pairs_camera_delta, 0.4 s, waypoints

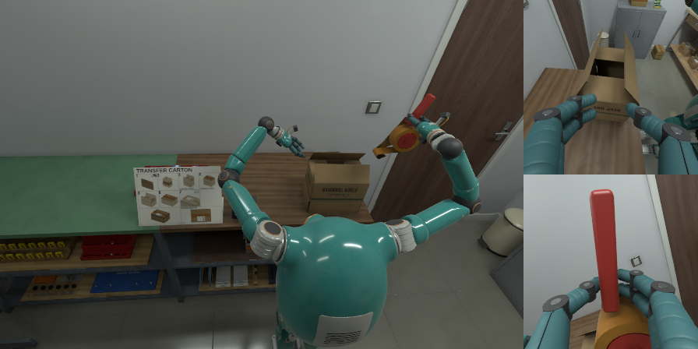R 610 -227 1092, -5 -60 80, 92 29 28, 15, tips 0 -18 146, 12 14 146, -12 15 146. L 192 -111 1325, 74 47 48, 8 65 -75, 40, tips 0 29 145, 12 -28 146, -12 -28 146. Base. Camera 1135, 4 -75 -66

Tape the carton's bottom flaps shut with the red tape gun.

R: position x=-2 y=-1 z=+0 rotation rx=-0.1 ry=+0.0 rz=+0.1 grip=-15 thumb thumb_x=+0 thumb_y=+27 thumb_z=-13 index index_x=+0 index_y=-24 index_z=-12 middle middle_x=+0 middle_y=-25 middle_z=-13 | L: position x=-2 y=+0 z=+0 rotation rx=+0.0 ry=+0.1 rz=-0.1 grip=+1 thumb thumb_x=+0 thumb_y=+0 thumb_z=+0 index index_x=+0 index_y=+0 index_z=+0 middle middle_x=+0 middle_y=+0 middle_z=+0 | base forward=-2 left=-9 turn_left=-1.3
